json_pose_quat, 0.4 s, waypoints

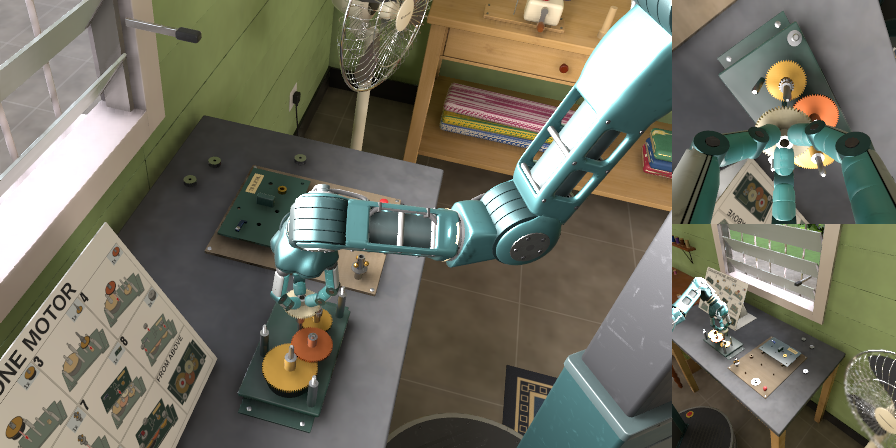R 231 354 123, 0 -2 -100, -99 16 0, 9, tips 0 -12 151, 11 6 151, -11 6 151. Base. Camera -334 617 892, 63 -34 -70, -40 -91 9
{"arm": {"position": [0.231, 0.354, 0.123], "rotation": [0.005, 0.649, -0.761, 0.007], "gripper": 0.009, "thumb": [0.000, -0.012, 0.151], "index": [0.011, 0.006, 0.151], "middle": [-0.011, 0.006, 0.151]}, "base": [0.000, 0.000, 0.000]}

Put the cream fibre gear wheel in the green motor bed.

{"arm": {"position": [0.231, 0.354, 0.112], "rotation": [0.004, 0.649, -0.761, 0.007], "gripper": 0.000, "thumb": [0.000, -0.002, 0.145], "index": [-0.005, -0.003, 0.141], "middle": [0.004, -0.002, 0.141]}}
